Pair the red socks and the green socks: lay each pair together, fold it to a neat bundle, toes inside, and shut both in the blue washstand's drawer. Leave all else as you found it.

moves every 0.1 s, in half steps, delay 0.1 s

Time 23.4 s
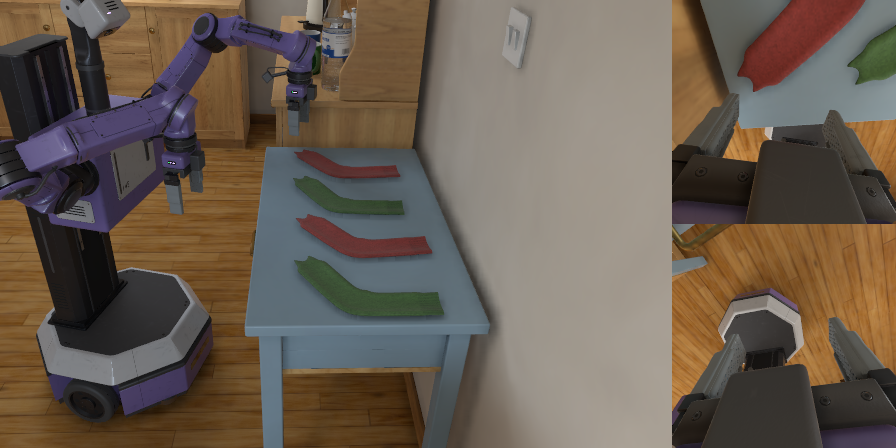C531 R424658526500600500479500402094e360614472 L482649620500600500479500402094e415598671

hold
R500498500 L500498500
R500492500e500492500 L500492500e500492500
R500482500e500482500 L500482500e500482500
R500472500e500472500 L500472500e500472500
R500464500e500464500 L500464500e500462500
R500456500e500456500 L500456500e500456500
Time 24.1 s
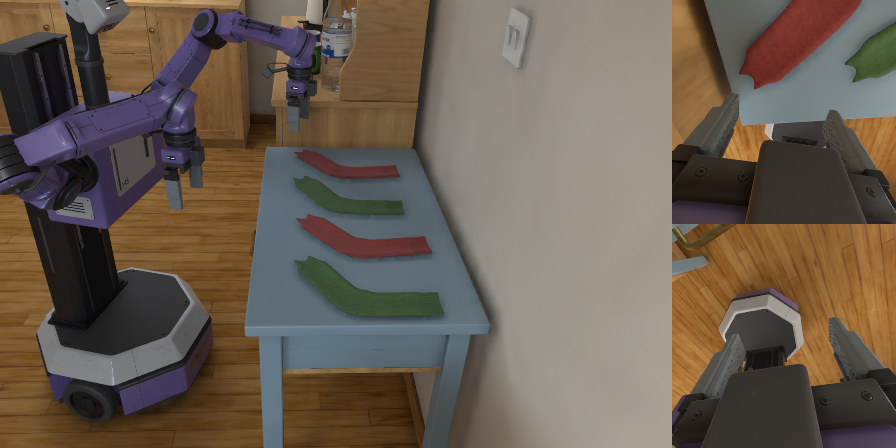C531 R424654526500600500479500402094e360610472 L482645620500600500479500402094e415594671

R500446500e498450501 L500446500e500450500
R498438501e499444503 L498438501e499448498
R498440501e499444503 L498440501e499448498
R500446500e498448501 L500446500e499448498
R500450500e500450500 L500448500e499450498
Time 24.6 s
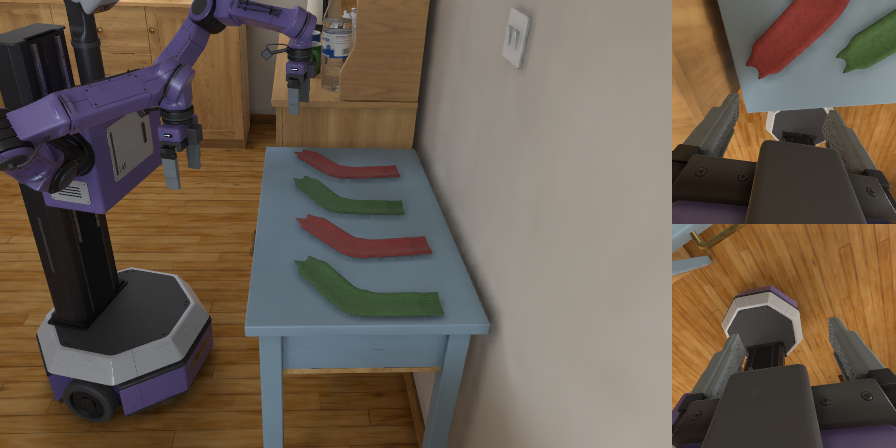C531 R423641526500600500479500402094e360598473 L482632620500600500479500402094e415582670

R500452500e500452500 L500452500e500450500
R500452500e500452500 L500452500e500450500
R500450500e500450500 L500452500e500450500
R500452500e500450500 L500452500e500450500
R500450500e500450500 L500450500e500450500
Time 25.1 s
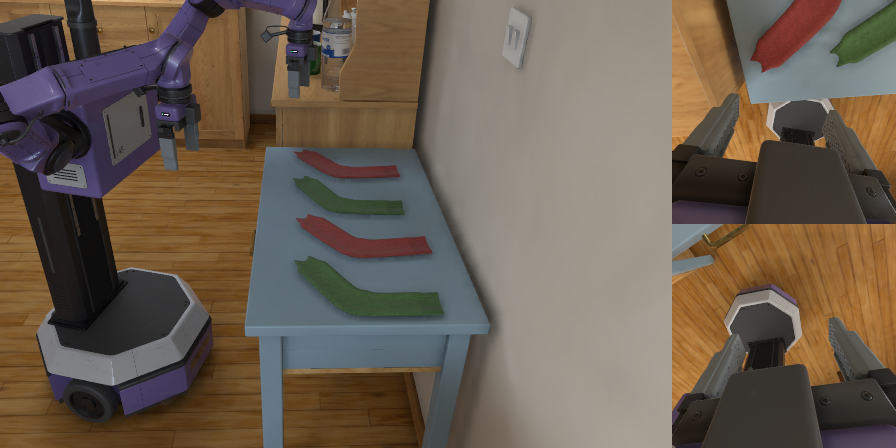C531 R424629526500600500479500402094e360586473 L482620620500600500479500402094e415571670

R500452500e500452500 L500452500e500452500
R500452500e500452500 L500452500e500452500
R500450500e500452500 L500450500e500452500
R500450500e500452500 L500450500e500452500
R500452500e500452500 L500452500e500452500
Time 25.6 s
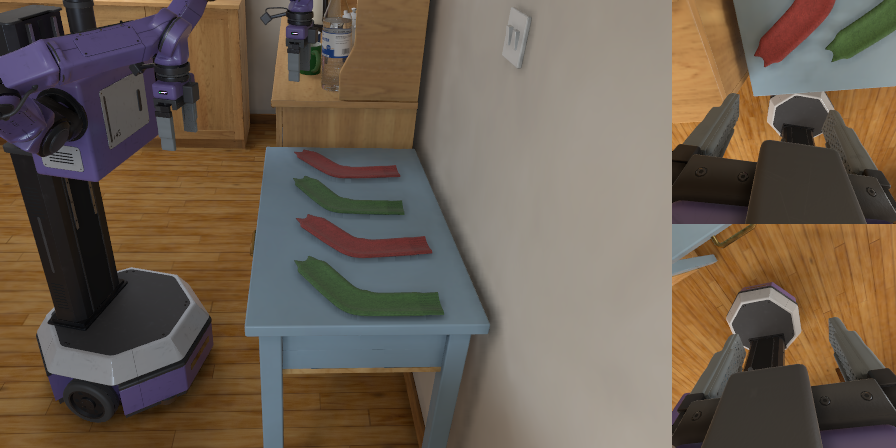C531 R424618526500600500479500402094e360575473 L482609620500600500479500402094e415560670

R500456500e500454500 L500456500e501452502
R500452500e500452500 L500452500e500452500
R500452500e500452500 L500452500e500452500
R500450500e500452500 L500450500e500452500
R498452501e500452500 L498452501e500452500
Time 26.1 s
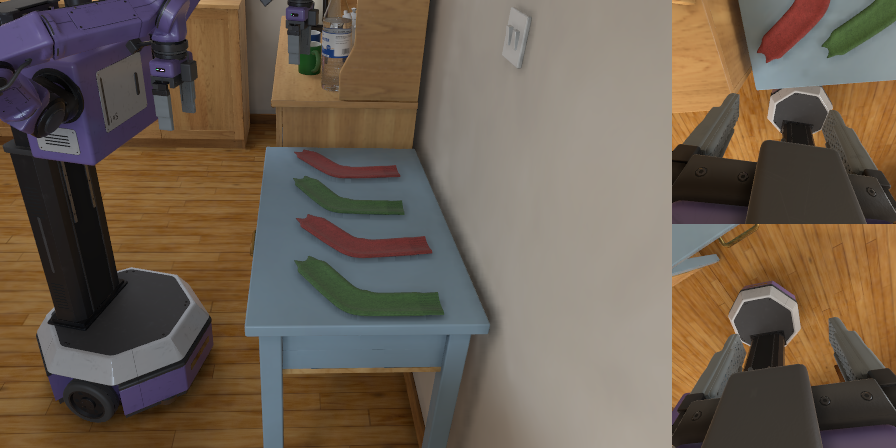C531 R424607526500600500479500402094e360564473 L482598620500600500479500402094e415549670

R500452500e500452500 L500452500e500452500
R500452500e500452500 L500452500e500452500
R500454500e500452500 L500452500e500452500
R500454500e500452500 L500452500e500452500
R500452500e500452500 L500452500e500452500
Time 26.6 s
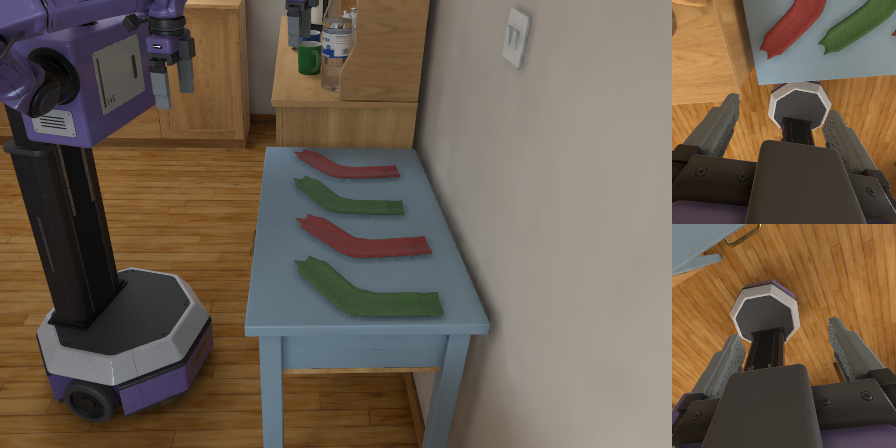C531 R424597526500600500479500402094e360553473 L482587620500600500479500402094e415538670

R500450500e500452500 L500452500e500452500
R498452501e500452500 L500452500e500452500
R498454501e500452500 L500454500e501452502
R500460500e501454497 L500460500e501452504
R500466500e503460497 L498468501e501458504
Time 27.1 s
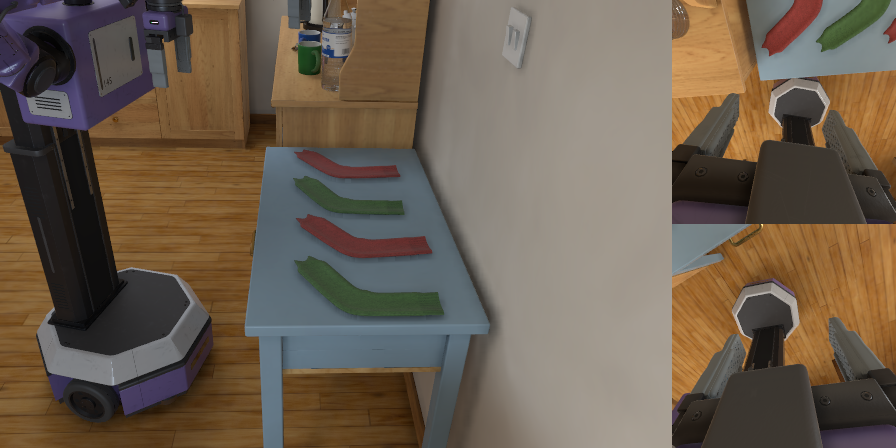C531 R423586526500600500479500402094e360542472 L482577620500600500479500402094e415527670

R500476500e501472497 L500478500e501470504
L500486500e501484502
L500494500
hold
hold
R512512508499502498460 L496518500500508500460
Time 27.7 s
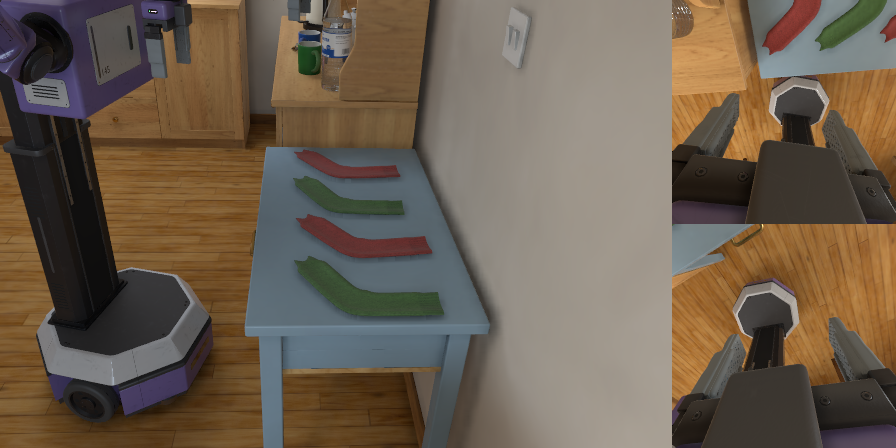C531 R424583526500600500479500402094e360539472 L482574620500600500479500402094e416523671

R526530518499504496460 L491540499500518500460
R548556531498506494460 L485568499500530500460
R562572540497510493467 L483584500500538500468
R571582546496512491500e575504527 L481594501500542500500e519534538
R574586547496512489500 L478596500500542500500
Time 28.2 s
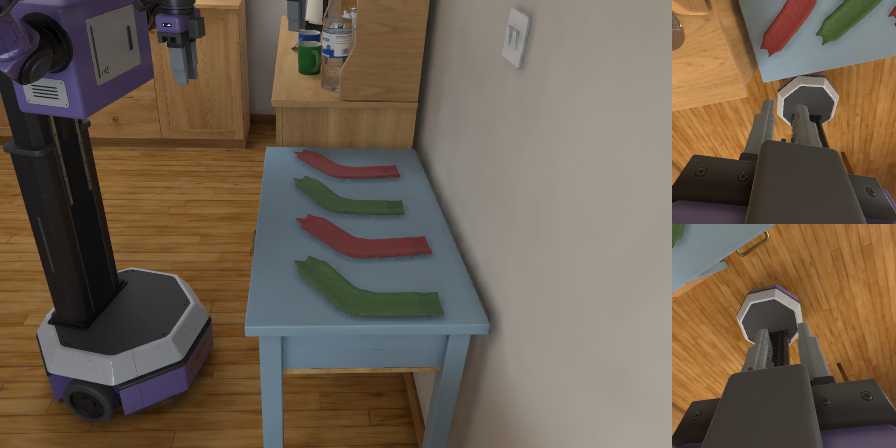C531 R432593532503600498474499403022e371538476 L479586620500600500460500408022e418527677

R574588549498510488500 L478594498500542500500
R574588549498510488500 L478594498500542500500
R574586549498512488500e582518548 L478594498498544501500e524540525
R574586547496512489500e581524550 L478596500498542501500e526544524
R574588549496512489500e579530556 L478596500500542500500e525546520
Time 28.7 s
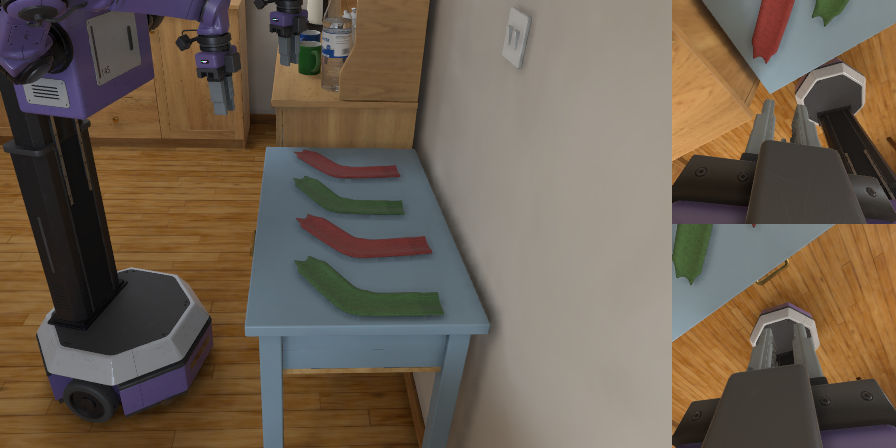C531 R449613543510599494465498406022e390541487 L474608619500600500432500427022e423536683

R576588548498510488500 L478596500500542500500
R576588548498512488500 L478594498500542500500
R574586547498512488500 L478594498500542500500
R574586547498512488500e565548569 L478594498500542500500e526544505
R574586547498510488500e561558571 L480594499500542500500e526548505
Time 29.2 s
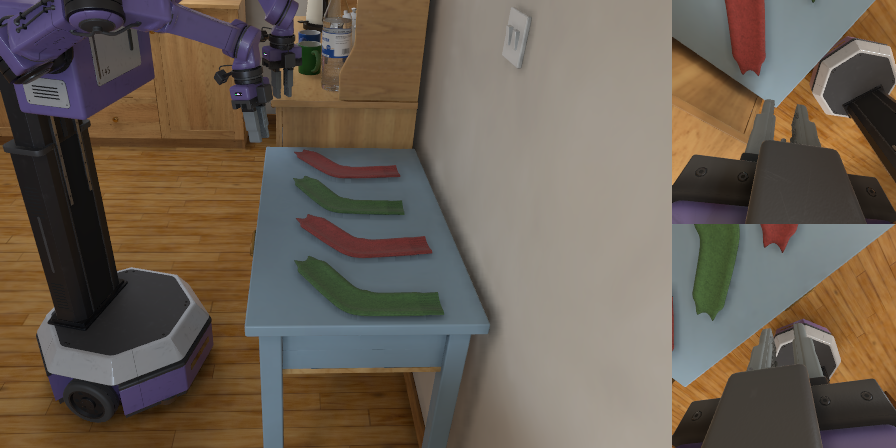C531 R466633553517598490457498410022e407549502 L470631619500600500412500453022e429545685

R574586547498510488500e556564575 L480594499500544500500
R574586547496512489500e550570580 L480594499500542500500
R573584545496512489500 L478594498498542501500
R568580543496510489500 L478590498497540499500
R553562533498508490500 L482574498499532498500
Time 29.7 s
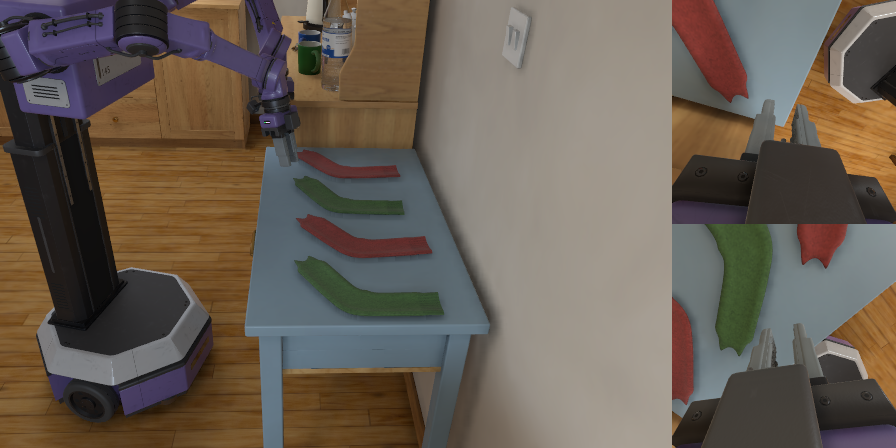C531 R482653564522596485449498414022e418565520 L465652619499600500401499485022e435556684

R536540523499506492500 L487552499499524498500
R519520510 L493526498
hold
L500500500500500500500
hold
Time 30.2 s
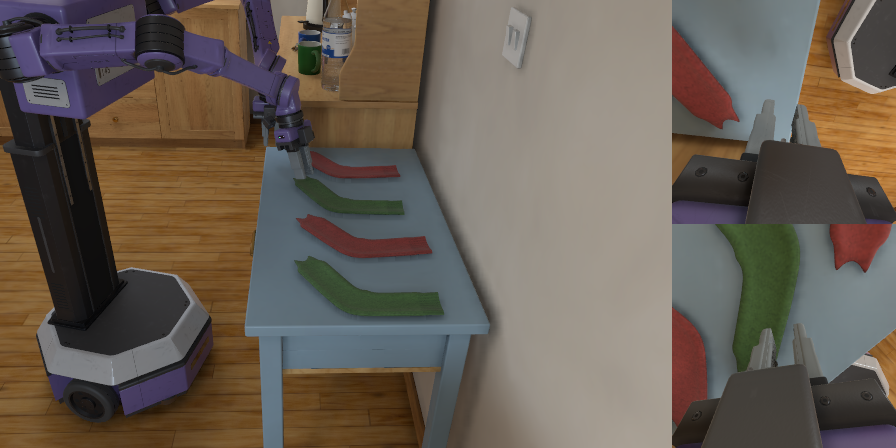C531 R489661568526595483446500416022e419570526 L463662618500600500400500499022e436559683

hold
B500500499
B500500493
B500500480
L499500498 B500500465
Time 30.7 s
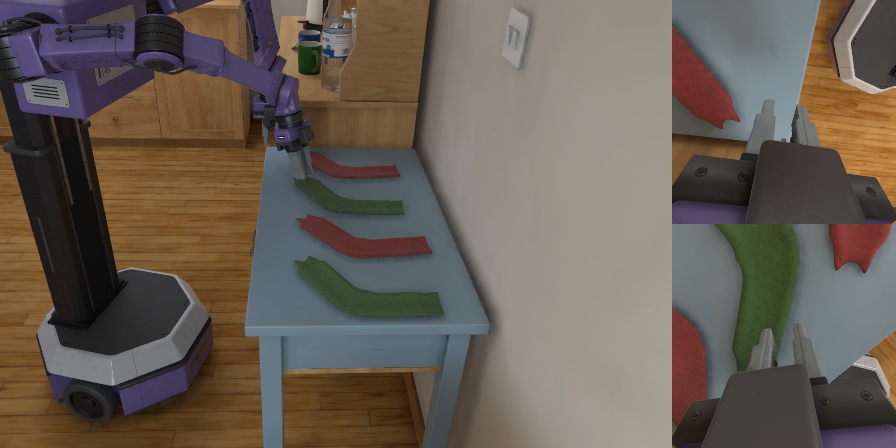C531 R488660566526595483445500417022e418570525 L463661617500600500400500500022e438559681

R500500496 B500500451
B500500441
L500498496 B500500432
R499498498 B500500427
B500500424
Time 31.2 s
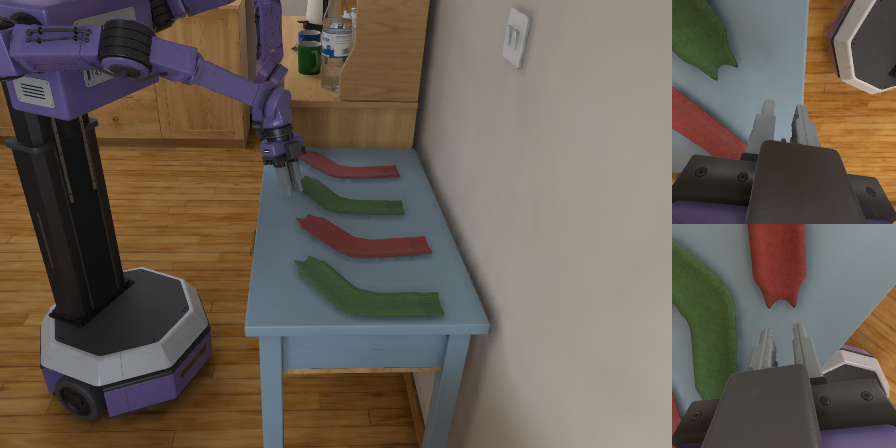C531 R480661537522595478429500429022e400570510 L465661592500600500402500521022e455559657

B500500425
R497500500 B500500428
R498500501 L498500501 B500500434
B500500442
B500500454
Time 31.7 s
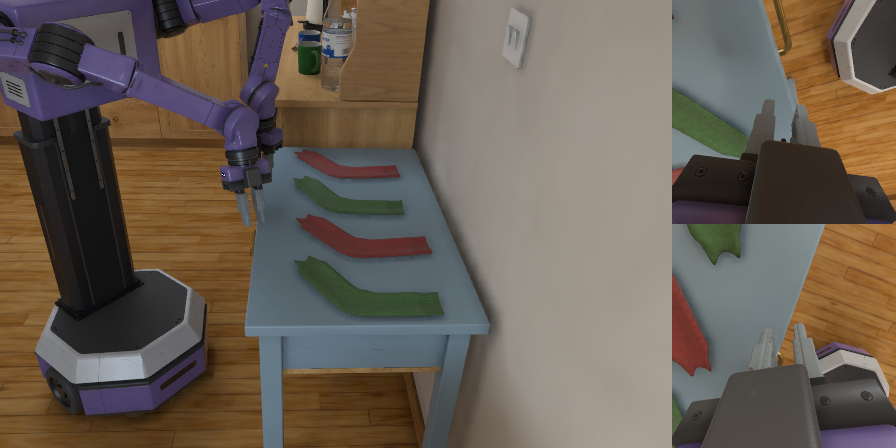C531 R460660503516595473413500450022e377570498 L460661560500600500411500545022e467559627

B500500467
R502500504 L500500503 B500500482
L502500504 B502500494
B509500500
R502500501 B519500501
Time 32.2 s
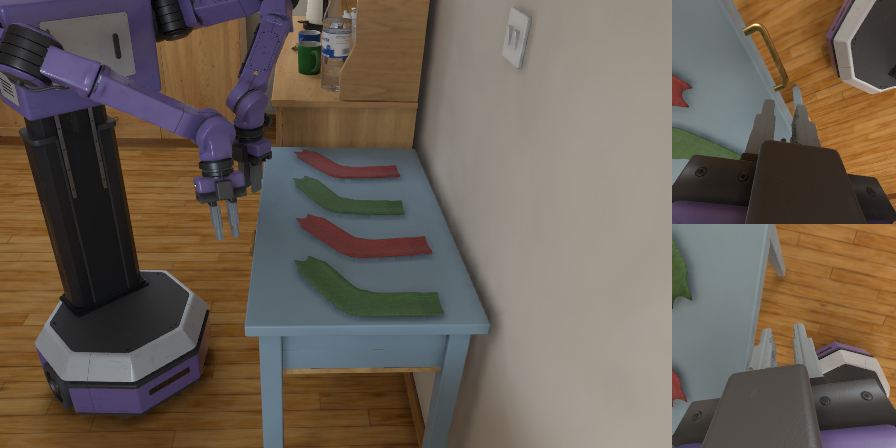C531 R452660494513595472409500458022e372570495 L457661551500600500415500553022e469559619

B529500501
B539500500
B549500500
B556500500
B562500500
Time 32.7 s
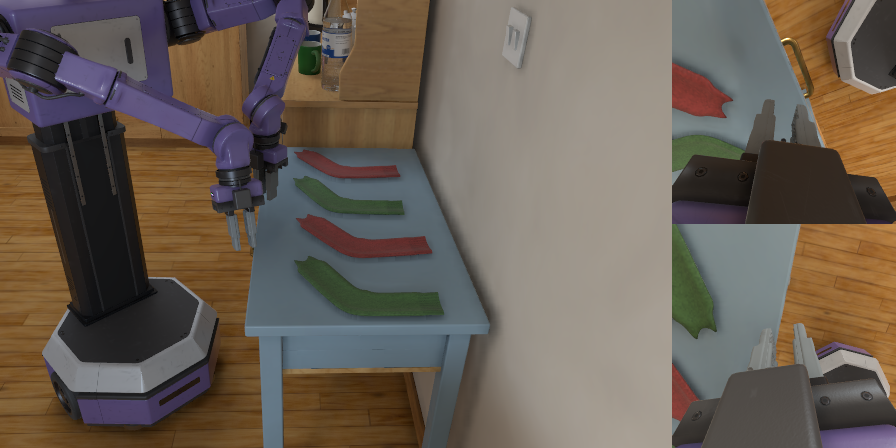C531 R466660481513595472409500458022e387570480 L471661537500600500415500553022e485559604

B566500500
R501500498 B569500500
B570500500
B569500500
B566500500
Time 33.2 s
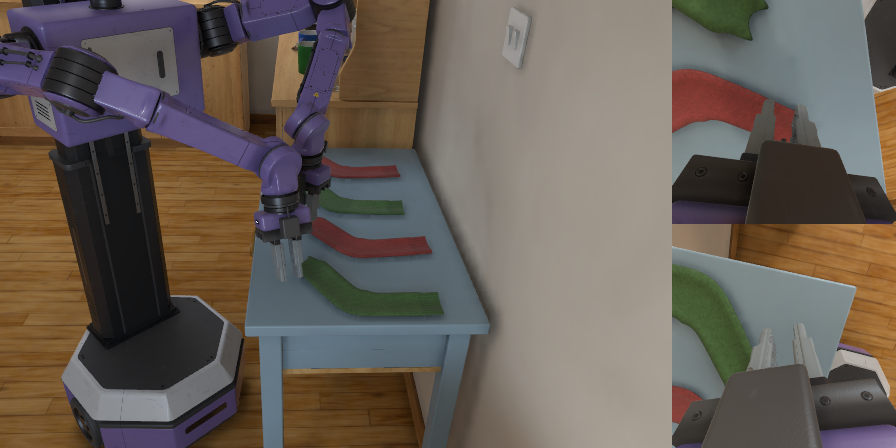C531 R491660456513595472409500458022e413570455 L497661512500600500415500553022e511559578

B562500500
B557500500
B550500500
B541500500
B531500500
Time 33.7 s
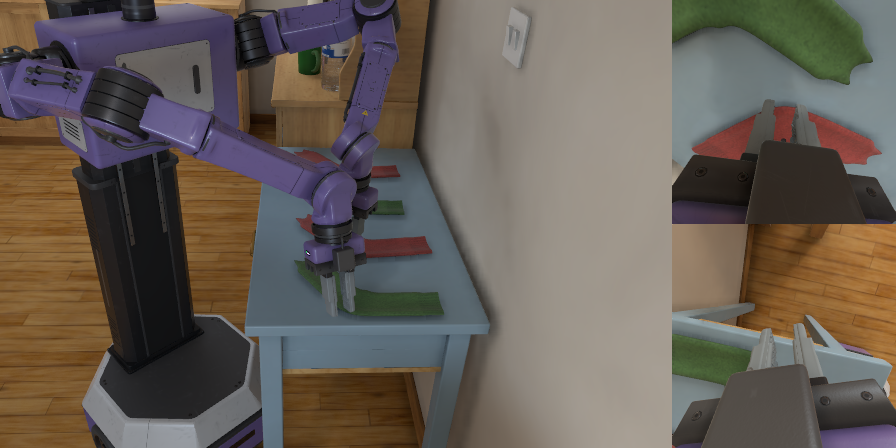C531 R513661434513595472409500458022e433570435 L518662491500600500415500553022e531559558

B521500500
B510500500
B503500503
B500500509
B500500518
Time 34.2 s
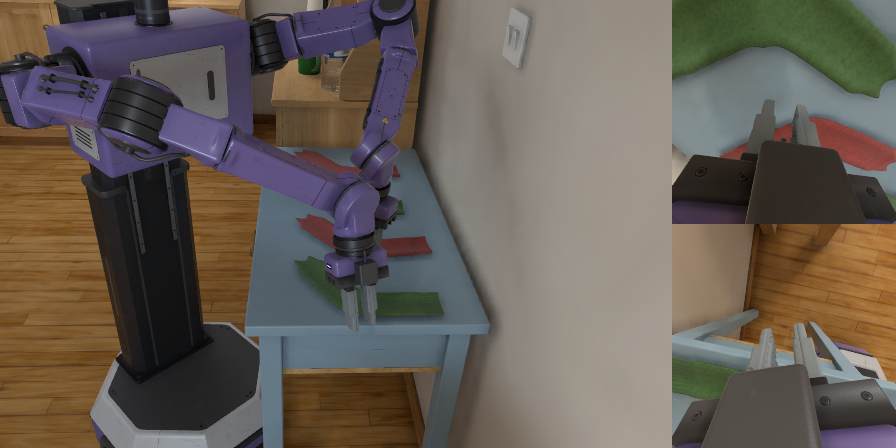C531 R519660430513595472410500457022e438570431 L524662486500600500415500552022e535559555

B499500527
L503500502 B500500535
R502500504 B500500543
B500500551
B500500557
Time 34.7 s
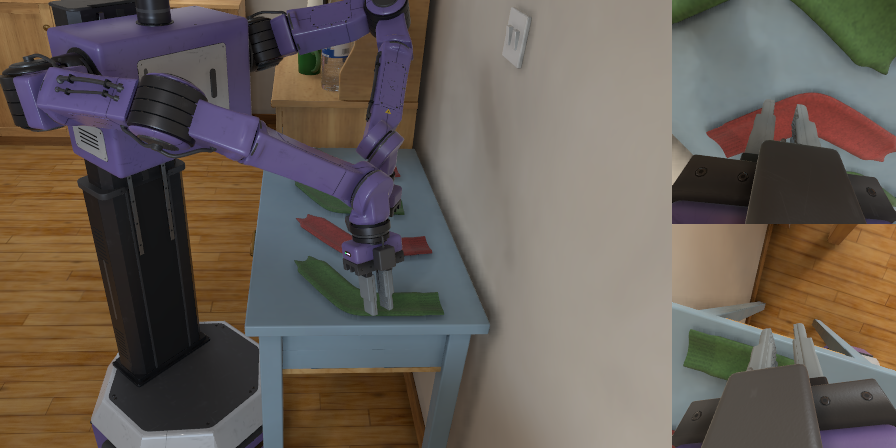C531 R530660444517595474415500447022e451570437 L528661501500600500409500542022e530559573

B500500563
B500500569
L498500501 B500500574
R501498502500498500500 L500500503 B500500577
B500500581
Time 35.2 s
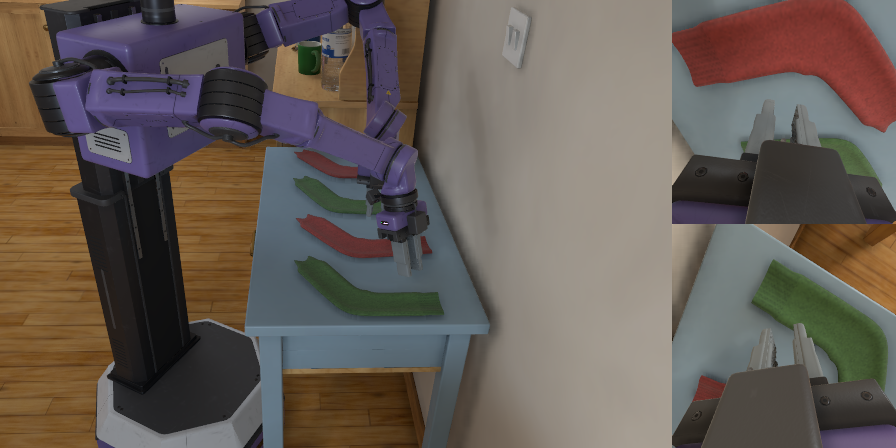C531 R548661476522595479431500427022e474570450 L532661531500600500402500518022e515559602

B500500583
B500500585
B500500585
B500500585
B500500584
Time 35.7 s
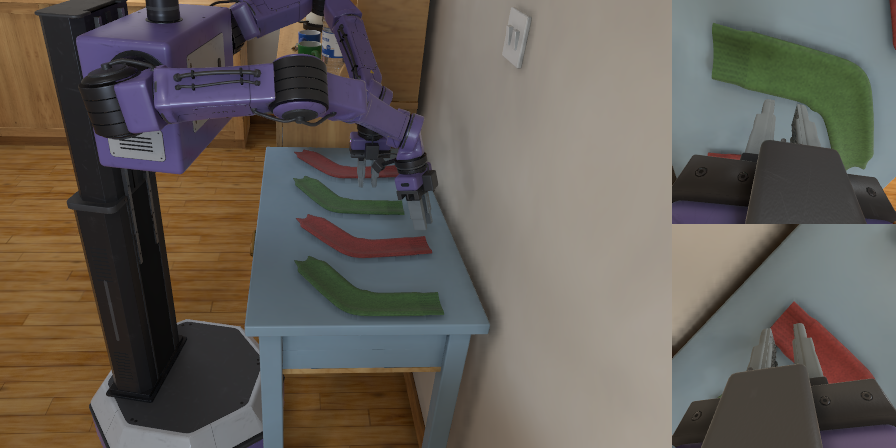C531 R557660521528595487457500410022e495570474 L526661568500600500401500487022e488559631

B500500582
B500500579
B500500575
B500500570
B500500565
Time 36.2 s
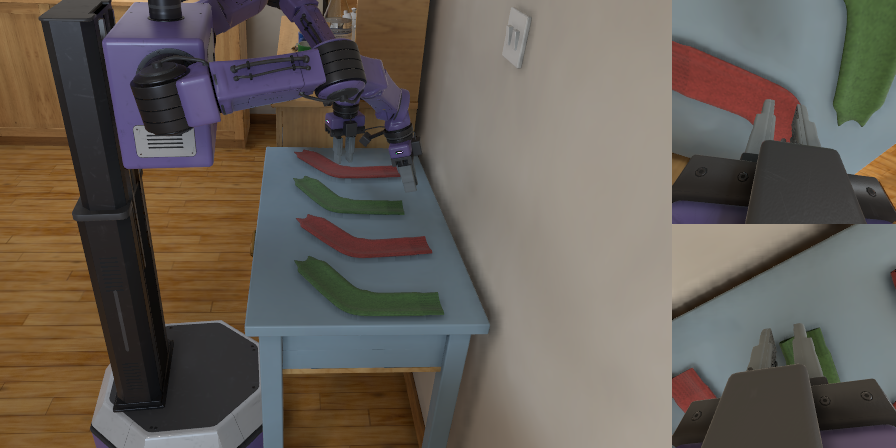C531 R554660564530595495485500401022e507570500 L510661600500600500409500459022e456559649

R500500498 B500500559
L500500498 B500500552
B500500544
R500500498 B500500537
B500500529
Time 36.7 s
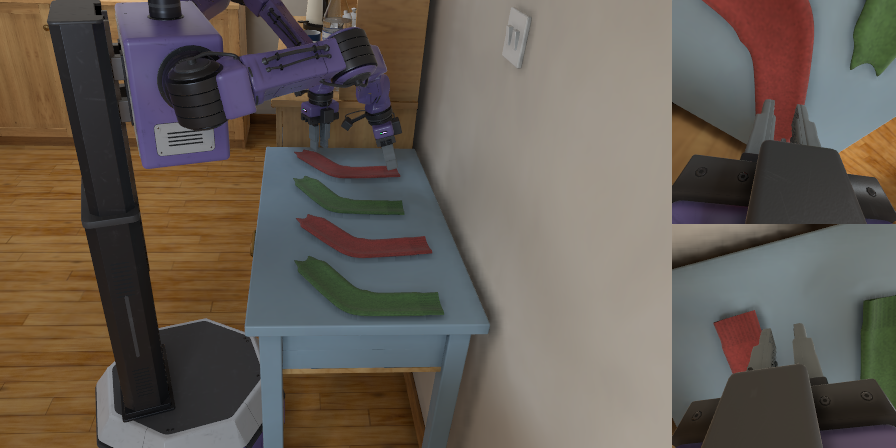C531 R544660591531595501504500400022e511570518 L494662618500600500418500442022e434559655

R501500496 L501500498 B500500520
R501500496500502500500 B500500511
L503500497
Le499506502
hold
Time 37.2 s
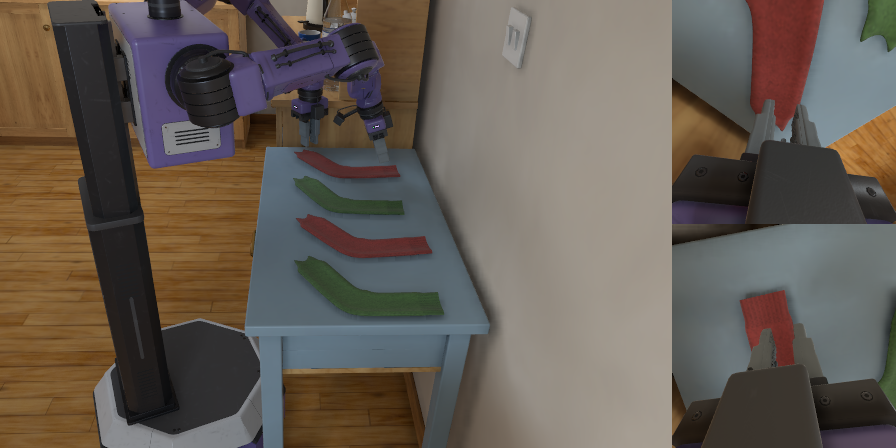C531 R541660598531595503509500400022e511570522 L490662622500600500421500438022e429559656

hold
hold
R508512509 L495512511500490500500
R517526520500498500500 L491526522500480500500
R524540530500496500500 L488540534500470500500
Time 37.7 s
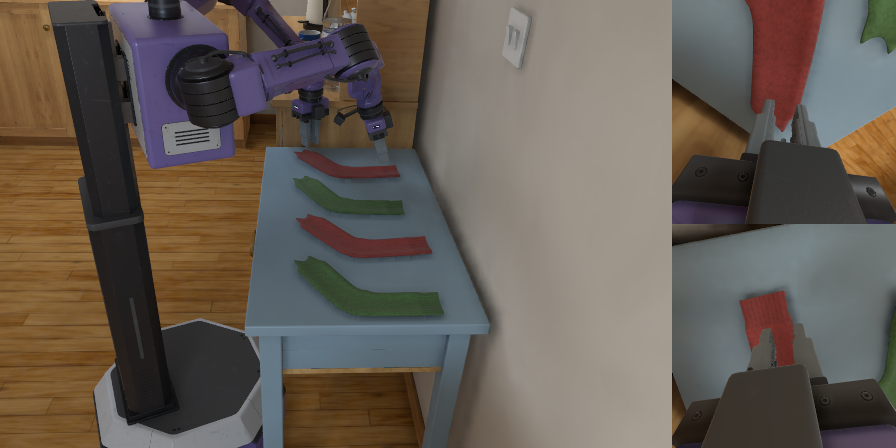C531 R542662598531595503509500400022e511573524 L489663623500600500424500436022e429561657

R527544535 L486544538500468500500
R523542528 L487542529500474500500
R515536519501498498500 L492534519500484500500
R506530508 L496528507500492500500
R503524503 L499524502
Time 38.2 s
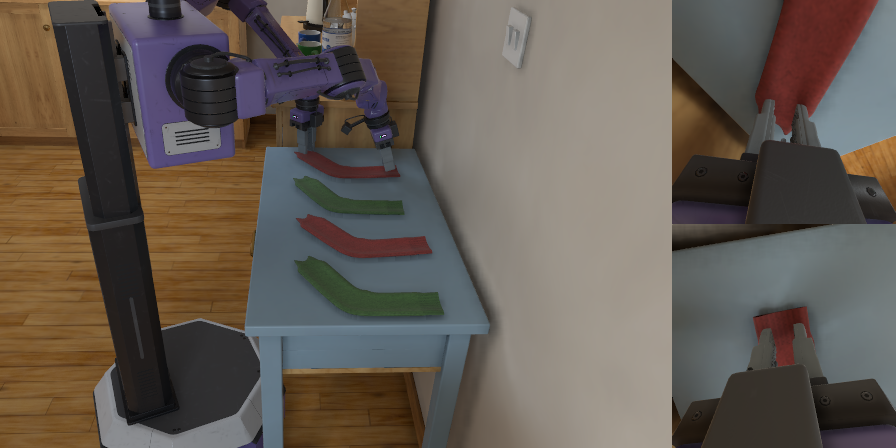C531 R547671604531595503511500401022e506584530 L487672629500600500437500422022e429564658

R502516501 L500516500e504512501
Le499508502
hold
hold
hold
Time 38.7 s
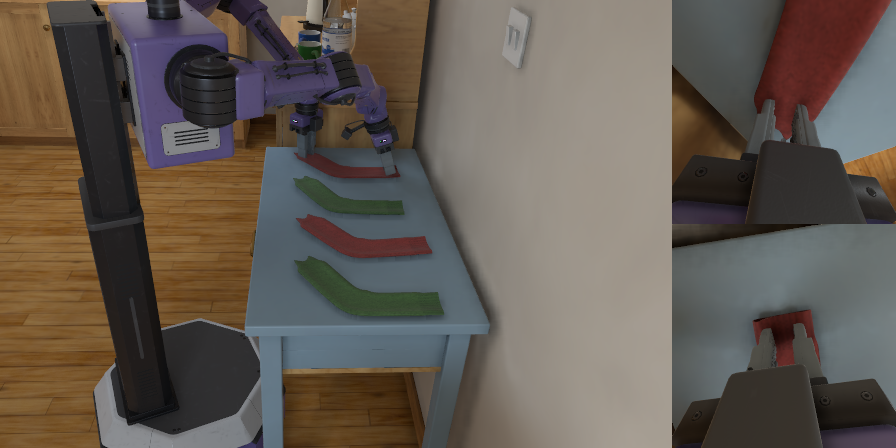C531 R547673604531595503511500401022e505586531 L487674629500600500438500422022e429565658

hold
hold
R500506500499500502490 L500506500500500500478
R500508500499500502490
R500510500499500502494 L500508500
R499510502500500500494 L500510500
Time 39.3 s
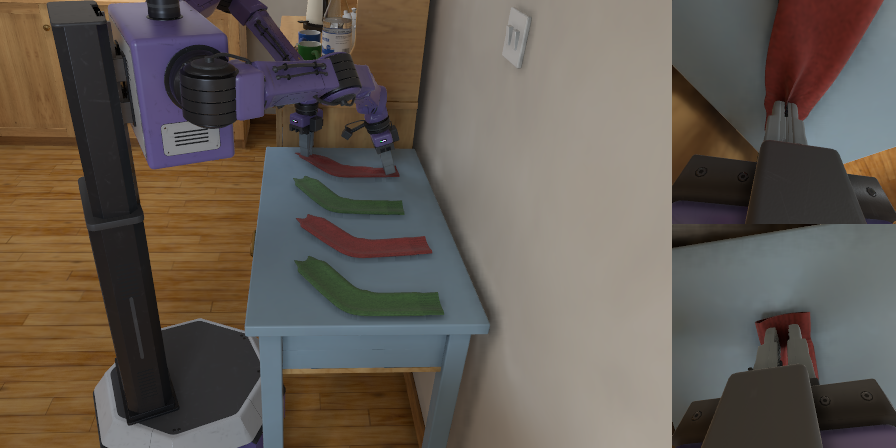C531 R547673604531595503511500401004e505586531 L487674629501600500438501422002e429565658

hold
R499506502 L499504502
R499490502 L499490502
R500472500 L500472500
R500452500e515468486 L500452500
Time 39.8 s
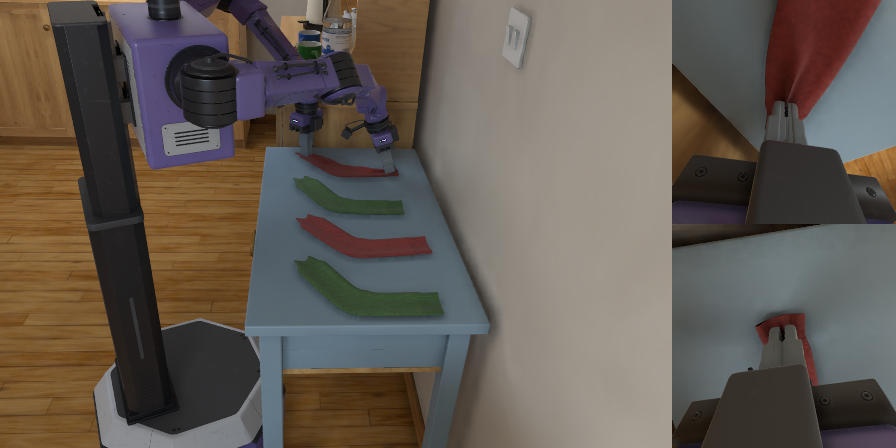C531 R547671605531595503511500401004e506584530 L487672629500600500438500422002e428564658

R498444499 L499444498
R499460498 L497460497
R498482499 L498482499
hold
R502500501
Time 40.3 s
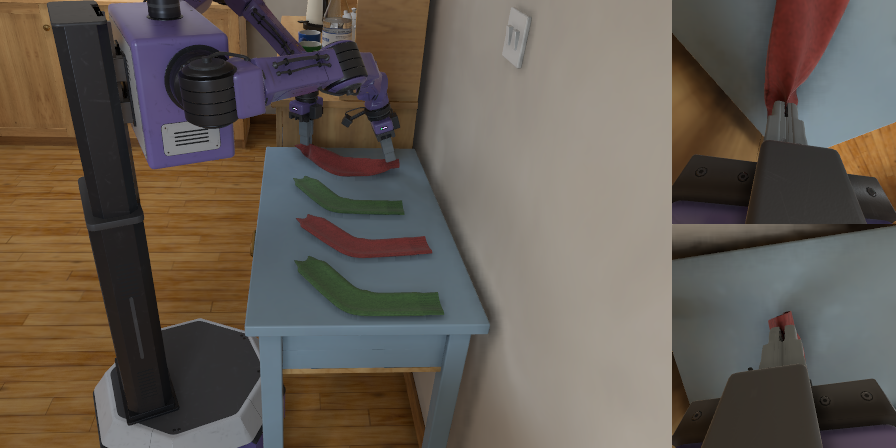C531 R547664605531595503511500401004e507579528 L487665629500600500438500422002e425560658

hold
hold
hold
hold
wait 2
R498478493 L503478490e498496499
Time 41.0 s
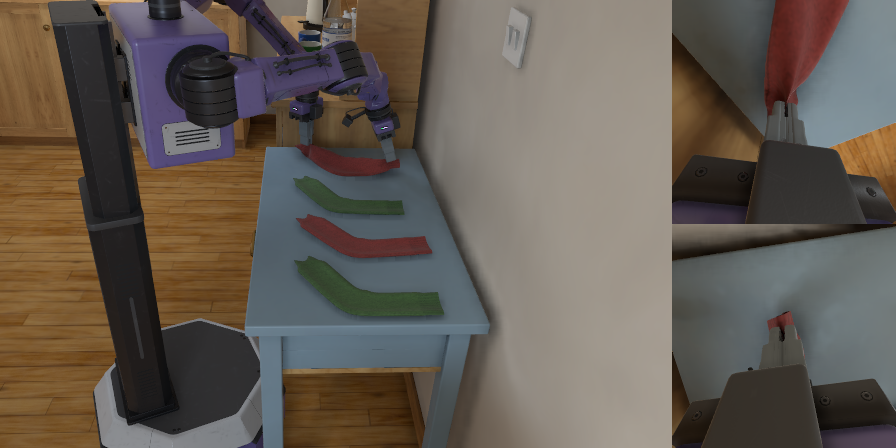C531 R547664605531595503511500401004e507579528 L487665629500600500438500422002e425560658

R496454486 L508454480e495480496
R492428470 L512428462e499466489
R491420453 L513420443e510456480
R495432425500500506500 L513432416e528456471
R500454404499498510500 L513452395e548460460
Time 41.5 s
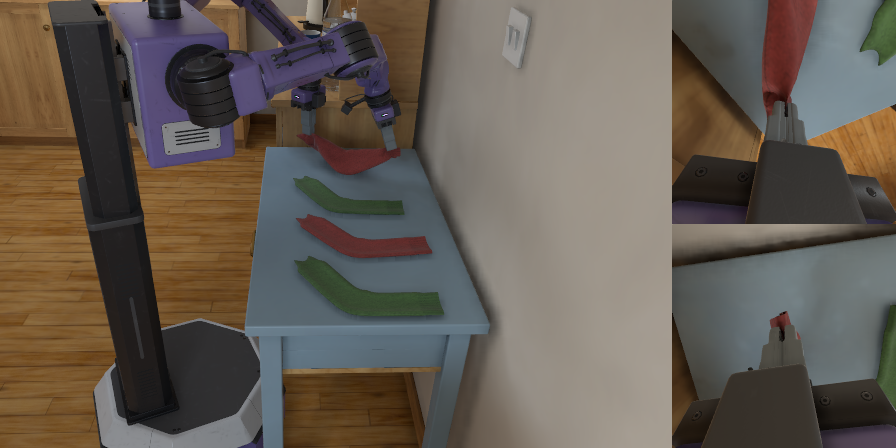C531 R546650597531595504511500401004e513565519 L489651619501600500438500422002e426553655

R505478387498498512500 L509478380e563470452
R507494381498498512500 L507492375500498500500e571476444
R506502378496500513500 L505500372e575482437
R504502378496500513500 L505500372e573484432
R504504378496500513500 L505500372498498499500e571488425
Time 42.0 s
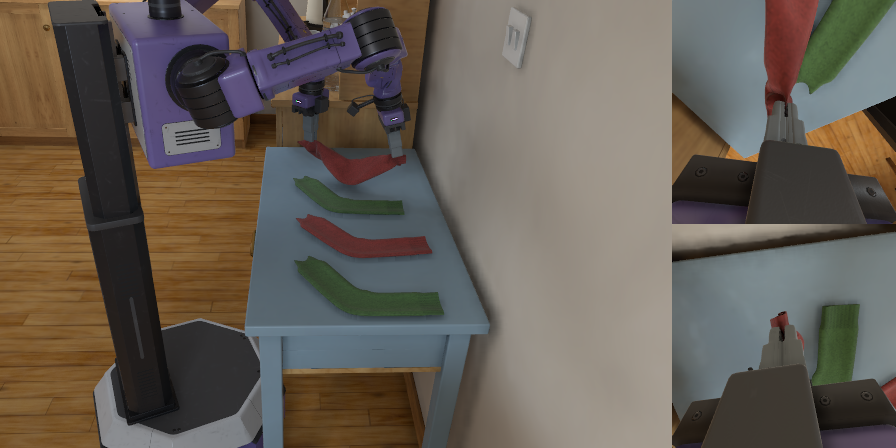C531 R547647570522598503513500401004e520557495 L491648591500600501439501421002e443547642

R504504376498498512500 L505500372e568492420
R506504376498498512500 L505500372e564496415
R506504376497498511500 L505502372e559500409
R506504376496498513500 L505502372500498500500e554504406
R504504376496498513500 L505500372e548506404
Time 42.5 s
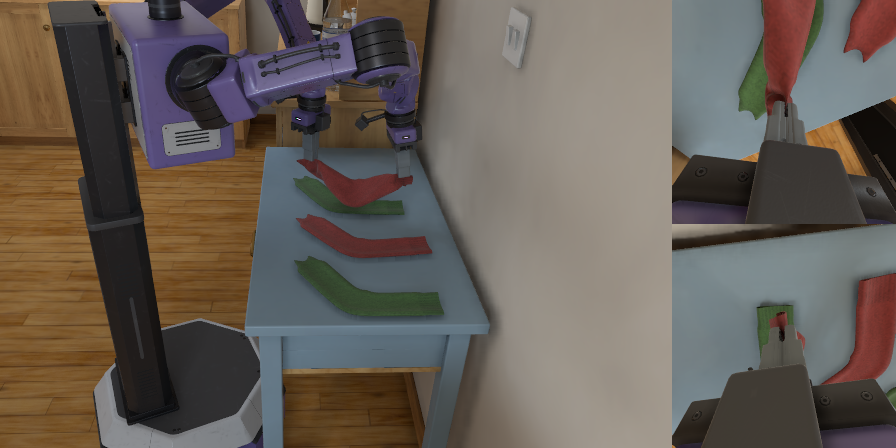C531 R548648543513599502514500401004e520557469 L492648562500600501440501420002e457546622

R504502376498500512500 L505500374498498499500e542510404
R504504376497500511500 L505500374e536514402
R506502376497498511500 L505500374498498499500e530518400
R505506380497498511500 L506502376e524524401
R503518392497498511500 L506516391e522536413
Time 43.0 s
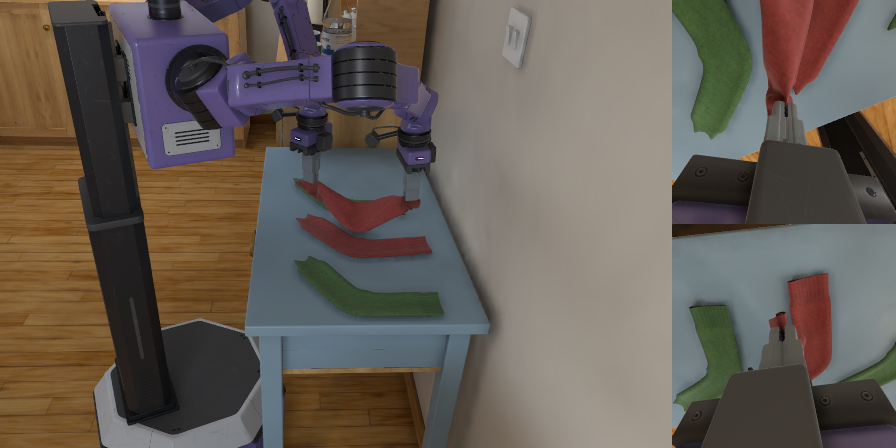C531 R549648515504600501515501401004e512561445 L493649533499600500441500419002e465550599

R501536413497500510500 L504534411e524558436
R502558446 L504556447e526576470
R503574478 L503572482e525590501
R508578509 L509578513e520590525
R515574526 L512574531e514586538
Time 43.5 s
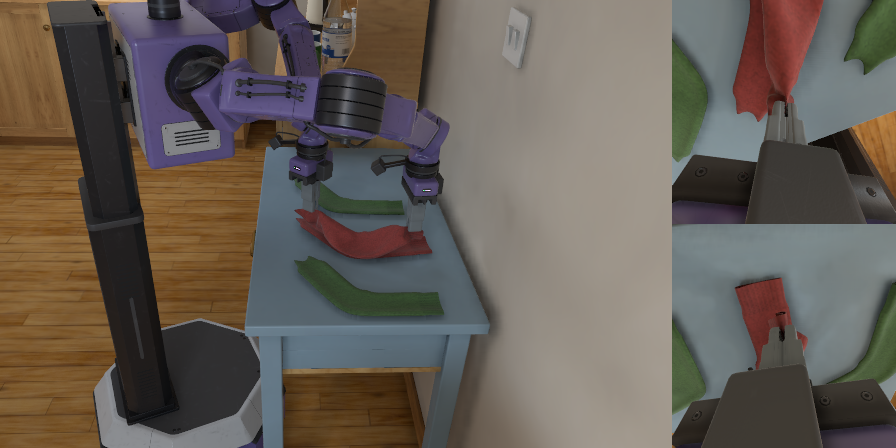C531 R550661504500600500515500401004e511567441 L494661521499600500441500419002e471566592

R518562531 L512562535e507564531
R518548529 L511550533e503542524
R516538524 L510538528e501526517
R515530519 L508530523
R509520513 L506520514
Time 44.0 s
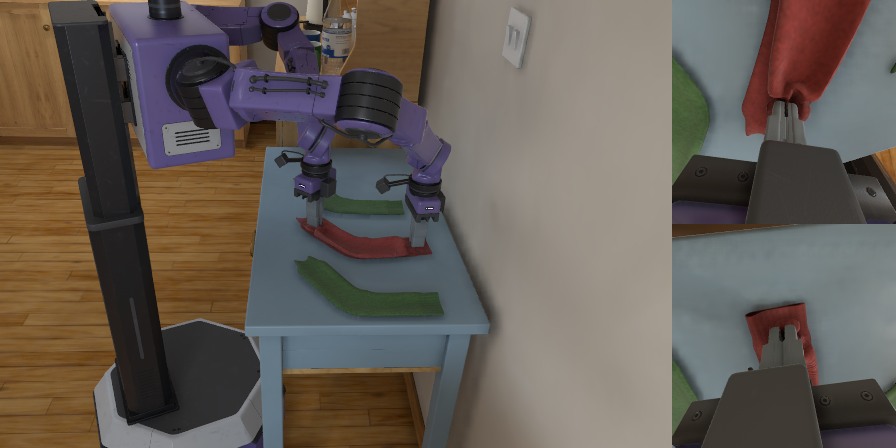C531 R554672510500600500515500401004e517570451 L496672528500600500441500419002e472577598

L502510507
hold
hold
hold
R500504500500500500518 L501502502500500500520
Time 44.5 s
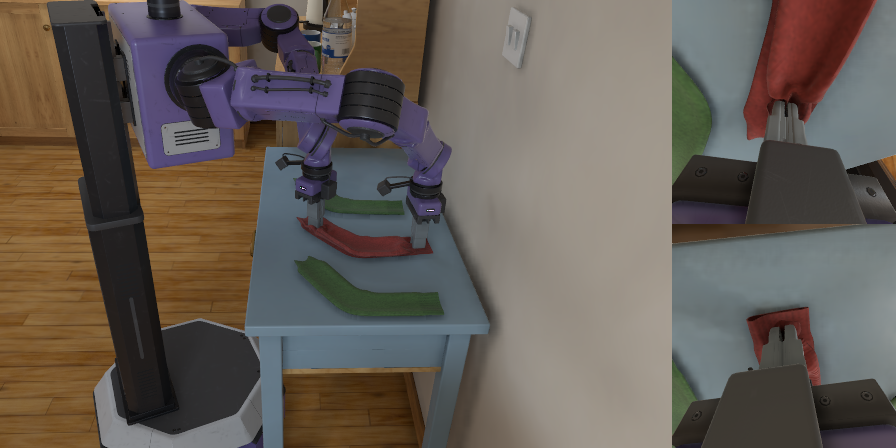C531 R555673511500600500515500401004e518571452 L497673529500600500441500419002e472577598

hold
hold
L500502500
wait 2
R501500498 L500500500
R501484498 L500486500
R502464501500498500500 L502470501
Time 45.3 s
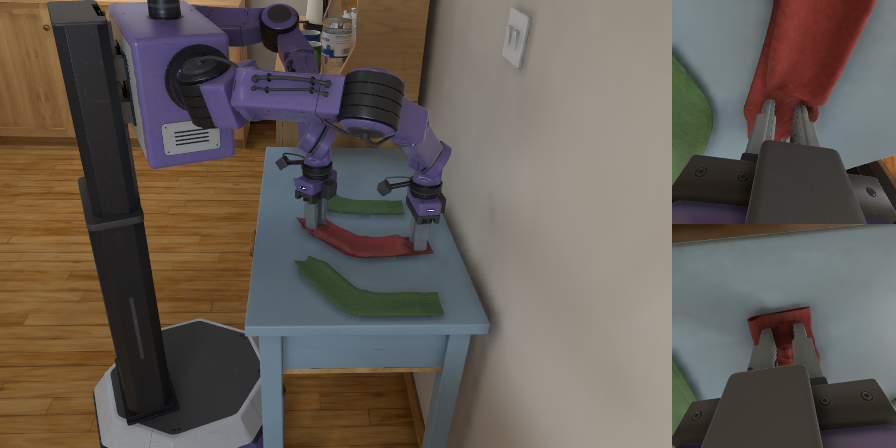C531 R555672511500600500515500401022e518571452 L497673529500600500441500419022e471576598

R503450509500494500500 L509454497500498500500
R506448521500488500500 L517448493e499478498
R509460534500478500500 L538456486500494500500e500490485
R513474540500468500500 L553470483500492500500e502508480
R514486542500466500500 L555482483500492500500
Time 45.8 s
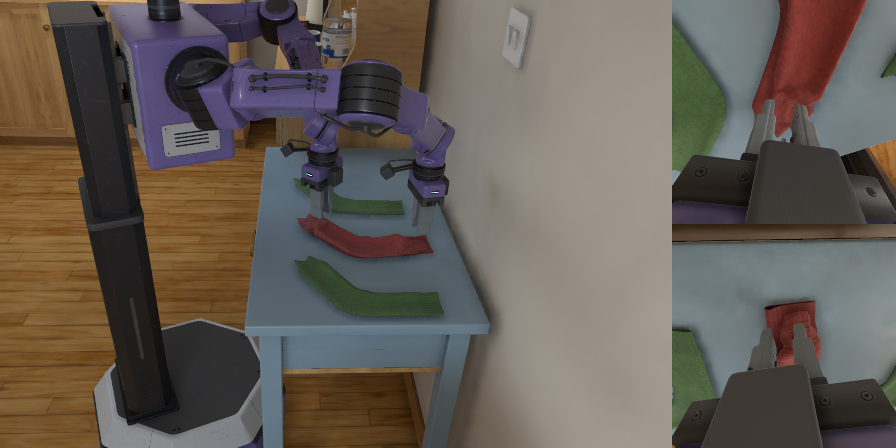C531 R556663516501600500528500404022e518567453 L503663527500600500444500417022e471573597

R514494538499470502500 L541492488500494500500
R507498525500482500500 L521498492
R503498511500492500500
L502500499500500500500
hold
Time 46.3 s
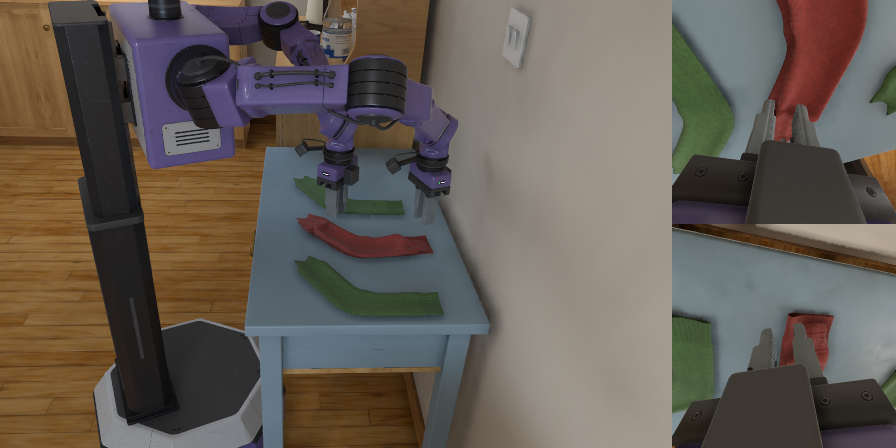C531 R558662521500600500541500409022e519567458 L508662525500600500446500416022e472575594

L500500500
B500500499
B499500491
B498500476
B496500458
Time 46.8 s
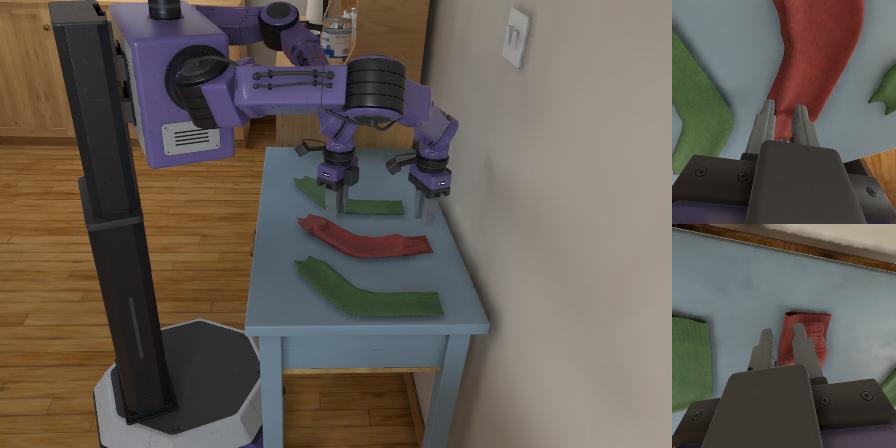C531 R557662517500600500538500408022e517567455 L508662523500600500443500418022e473575592

R499500496 L499500496 B495500443
R499500494 B493500434
L499500496 B493500430
B493500432
B494500439
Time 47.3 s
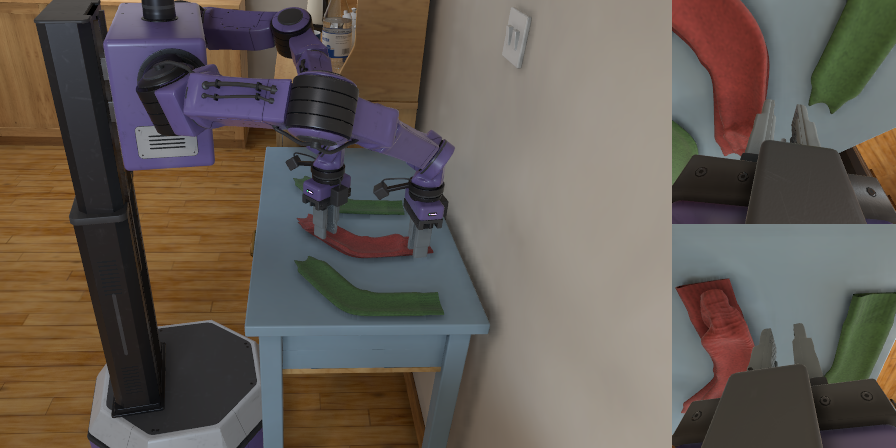C531 R547662481500600500516500401022e494567431 L500662498500600500426500433022e482575574

B495500451
B497500466
R500500504 L500500504 B499500484
R502500506 L502500506
hold
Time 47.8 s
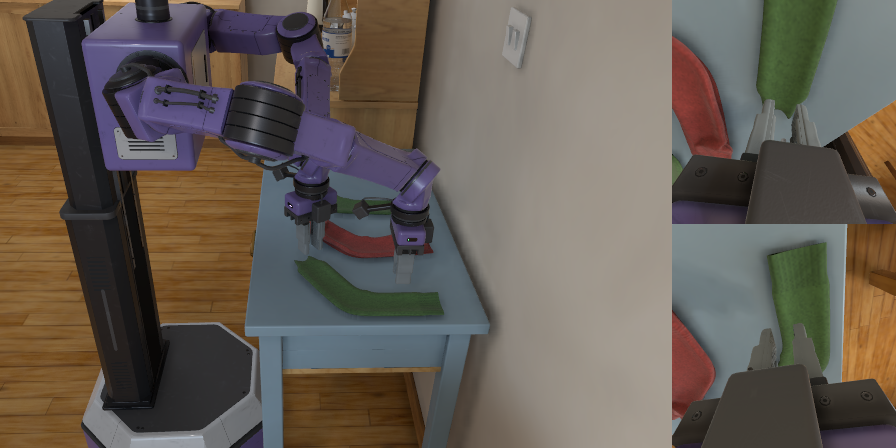C531 R540662466500600500505500400022e481567422 L495662488500600500419500441022e485575565

hold
hold
hold
R515510491500492500500 L500514500494500494500
R535522483500484500500 L500528500485500489500
